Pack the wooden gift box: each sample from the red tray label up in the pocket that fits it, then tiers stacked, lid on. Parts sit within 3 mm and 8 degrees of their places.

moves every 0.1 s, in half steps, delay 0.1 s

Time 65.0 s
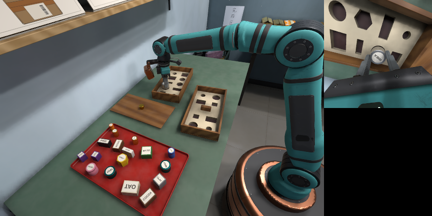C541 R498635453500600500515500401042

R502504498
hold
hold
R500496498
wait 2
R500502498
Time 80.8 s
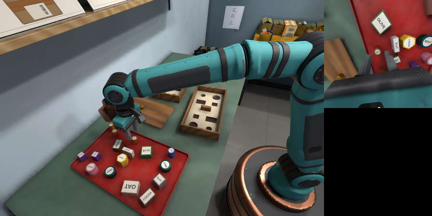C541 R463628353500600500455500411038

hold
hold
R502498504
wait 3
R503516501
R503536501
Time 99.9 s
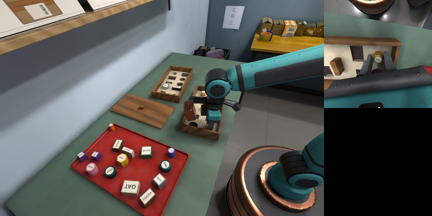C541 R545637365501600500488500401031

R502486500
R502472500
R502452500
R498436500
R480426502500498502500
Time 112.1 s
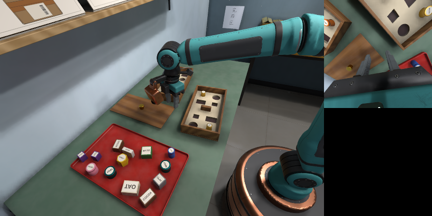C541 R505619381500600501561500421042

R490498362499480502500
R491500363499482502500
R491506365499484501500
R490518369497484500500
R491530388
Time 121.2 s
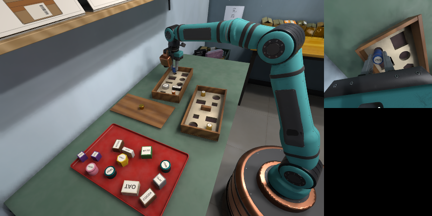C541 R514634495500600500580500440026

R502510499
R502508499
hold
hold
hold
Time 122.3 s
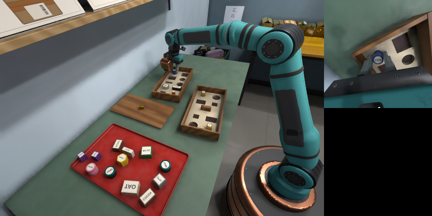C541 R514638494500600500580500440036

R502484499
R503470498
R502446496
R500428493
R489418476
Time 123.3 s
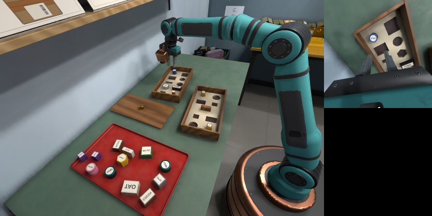C541 R507620480500600500580500440045

R440494378500502500500
R439496378
R441496377498504501500
R440498377498504501500
R438498378
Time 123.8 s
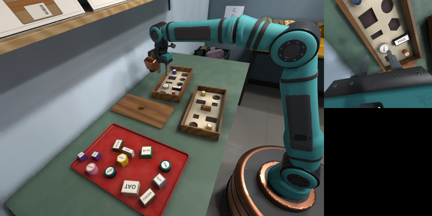C541 R493619454500600500579500438050

R439498378500502500500
R438496378500504500500
R439496377
R439496377498504501500
R439496376
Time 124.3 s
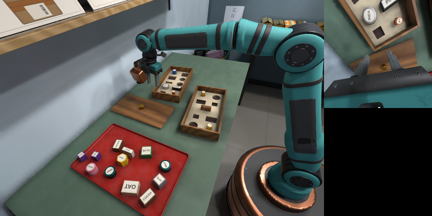C541 R479619427501600500577500436050

R440496378498504501500
R439498379
R440498378498504501500
R439498378
R439498378498504501500
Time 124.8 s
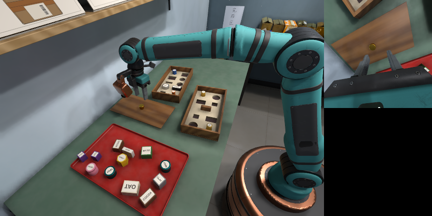C541 R465619400501600500575500434050

R438498379
R439498377500504500500
R438496378
R439498377499504501500
R440498379
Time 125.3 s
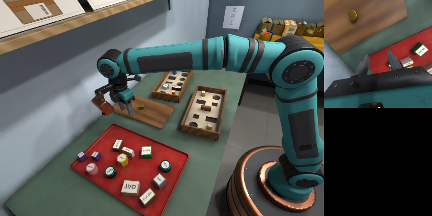C541 R451619373501600500574500432050

R441498380499502501500
R440498381500502500500
R438498379
R438498380499502501500
R440506380499502501500
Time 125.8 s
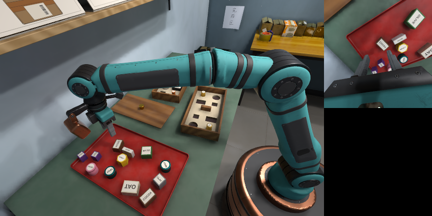C541 R438619346501600501572500431050

R443514386
R452530402
R461538423
R476538453
R489532477
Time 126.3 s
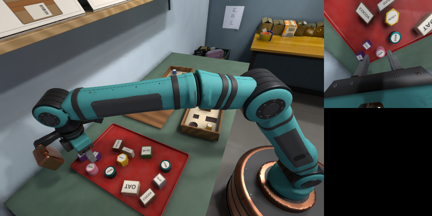C541 R426625324500600500572500430050

R499518493
hold
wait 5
R503498503
hold
hold
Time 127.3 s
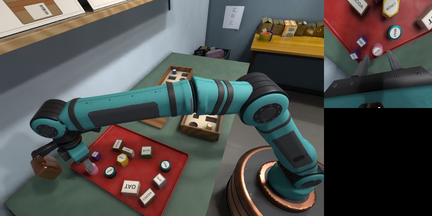C541 R425629322500600500572500430050

hold
R503516503
R503534503
R501550501
R501548501
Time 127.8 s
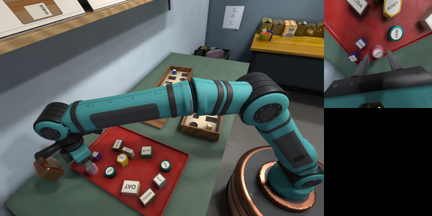C541 R425634322500600500572500430050

R503536500
R503522500
R503508500
R501502501
hold
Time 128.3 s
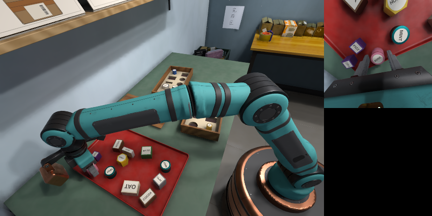C541 R425639322500600500572500430050

R503498503500500500460
R501496501500500500460
R503496500500500500460
R501496501500500500490
R503496500500500500490
R503484503500500500490
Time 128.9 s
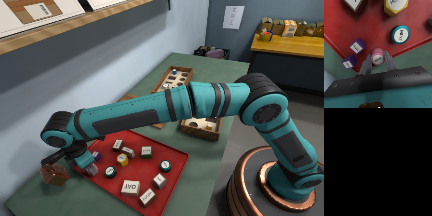C541 R425639322500600500572500430034

R501468501
R503440503
R504418504
R515408519
R526412539500502500500
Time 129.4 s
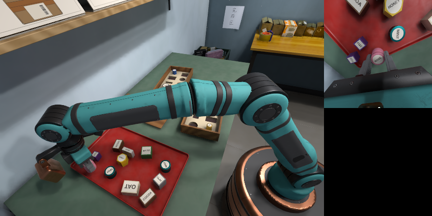C541 R425629322500600500572500430034

R546428567500504500500
R558442588500506500500
R570464605500508500500
R574476610500508500500
R576488612500508500500
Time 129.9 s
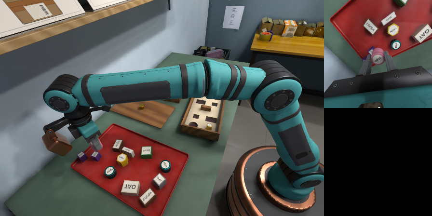C541 R436616339500600500569500428034

R574494611500508500500
R576498610500508500500
R576498610500510500500
R576496611502510501500
R576496611503510500500
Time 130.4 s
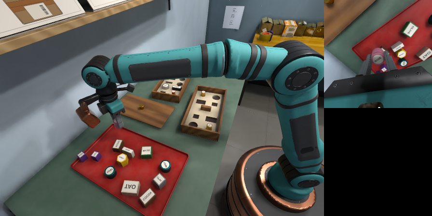C541 R452616363500600499564499423034

R575496610501510498500
R575496611501510498500
R574498610500510500500
R575496610502510501500
R574496610500510500500
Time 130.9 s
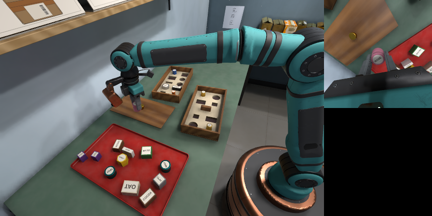C541 R469616388500600499558500418034

R574496610501510498500
R575498611501510498500
R577498610503510499500
R576496609502510501500
R575498608503510499500
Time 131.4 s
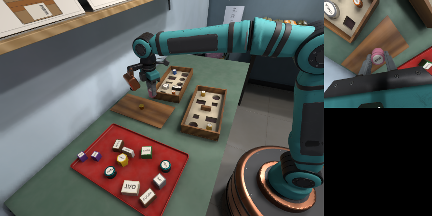C541 R485616413500600499551500414034

R573498608501510498500
R574496609501508498500
R575496609500508500500
R575496610502508501500
R575498608503508499500
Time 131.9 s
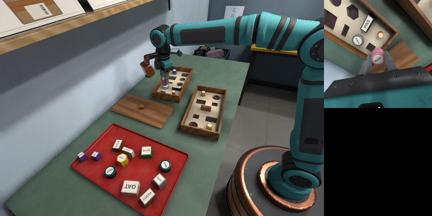C541 R501616437500600499545499411034

R574498608503508499500
R575500607501508498500
R574502607
R568508597
R557518584
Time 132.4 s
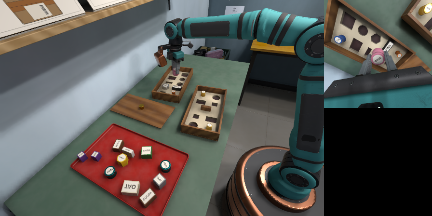C541 R518616462500600499540499409034

R543526562
R531530544
R519528526
R512524512
R505518502
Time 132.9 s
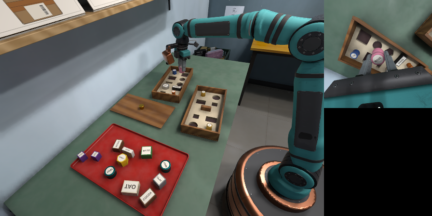C541 R525623474500600500540499408034

R503514499
hold
hold
hold
hold
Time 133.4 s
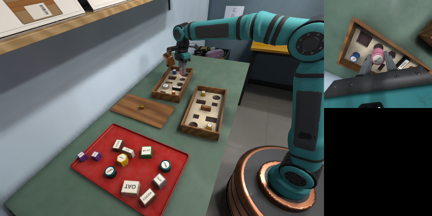C541 R526625474500600500540500409034

hold
hold
R501498494
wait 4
R501516498
R501536498
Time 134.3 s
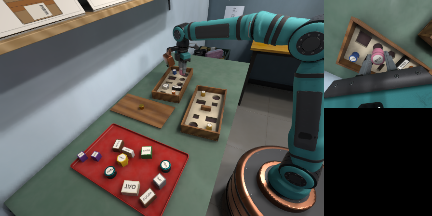C541 R526626474500600500540500409034

R501548498
R502542496
R502528496
R503518497
R503512499
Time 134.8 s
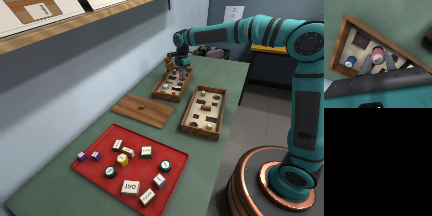C541 R526635474500600500540500408034

R501508498
R501504498
hold
hold
hold
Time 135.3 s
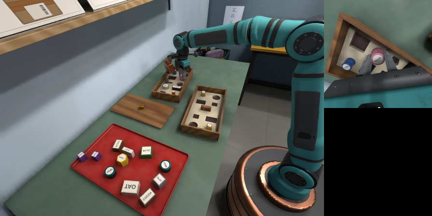C541 R526637474500600500540500409034

R501502498
R501508498
R501510498
R502506496500502500510
R502500496500502500509
hold
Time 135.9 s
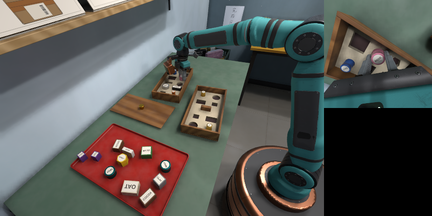C541 R526638474500600500540500408044

hold
R501496498
R501486498
R503470499
R503446499
R501428494
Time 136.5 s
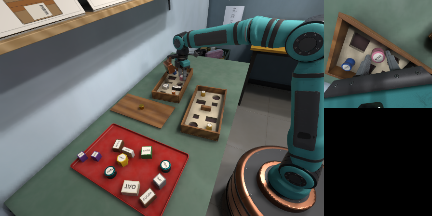C541 R526635474500600500540499408043

R496418474502498501500
R490422448
R483438412500496500500
R477458387500494500504
R473478372500492500500
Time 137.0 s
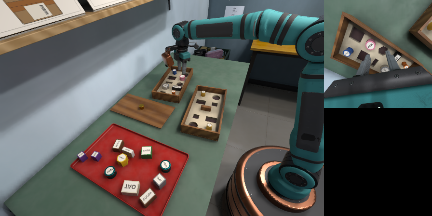C541 R523620461500600500542500409044

R473488367500492500500
R475496366499492502500
R474498367497492501500
R473496366497492501500
R473498366498492499500
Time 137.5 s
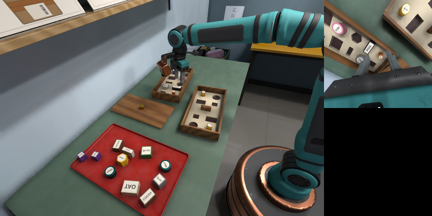C541 R517619432500600500547500412047

R472498365500490500500
R473498366499490502500
R474496365499490502500
R473498365499490502500
R472498366499490502500
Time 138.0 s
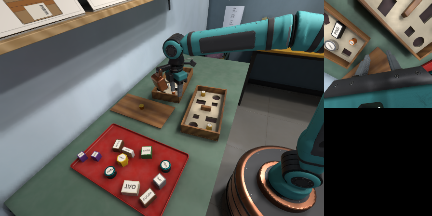C541 R510619403500600501554500416047

R472498366497490501500
R473498367497490501500
R472496367498490499500
R472498366500492500500
R472498366499492502500
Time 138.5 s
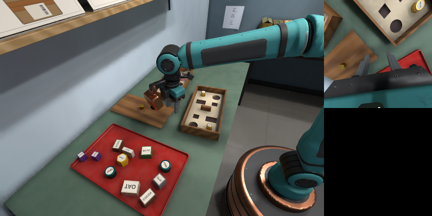C541 R504619373501600501560500420047

R472498367499492502500
R472496368497490500500
R473498367497490500500
R472498366497492500500
R471498366499494502500
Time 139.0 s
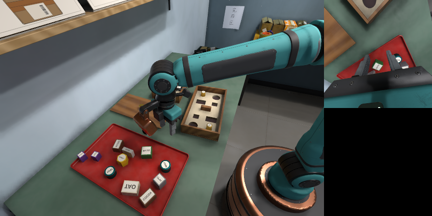C541 R498619344500600500565500424047

R472500367499494502500
R471508369499494502500
R471516373
R476530389
R482540413
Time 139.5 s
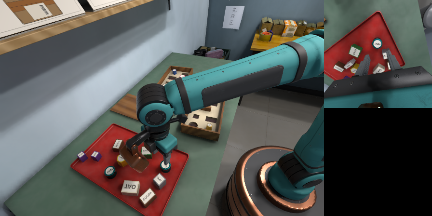C541 R492622315500600501568501427047

R489540447
R493534472
hold
R501506499
hold
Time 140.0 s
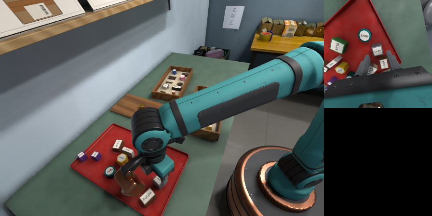C541 R490628308500600500568500427047

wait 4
R502498504
hold
hold
hold
R503516503
R503536503500498500500
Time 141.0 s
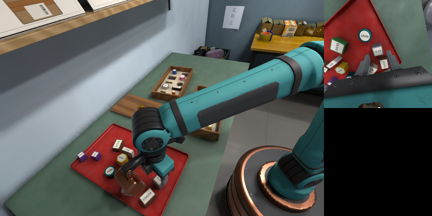C541 R490628308500600500568500427047

R503550503
R501550501
R501538501
R501524501
hold
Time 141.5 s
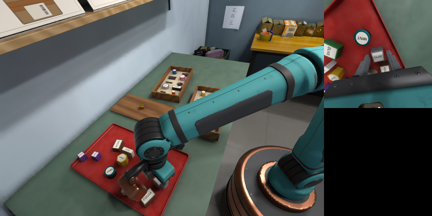C541 R490638309500600500568500427047

R504502501
hold
R503498500500500500460
R501496501500500500460
R501498501500500500465
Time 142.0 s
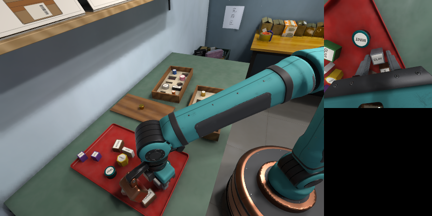C541 R490639308500600500568500427032

hold
R501490501
R501478501
R501454501
R501430501
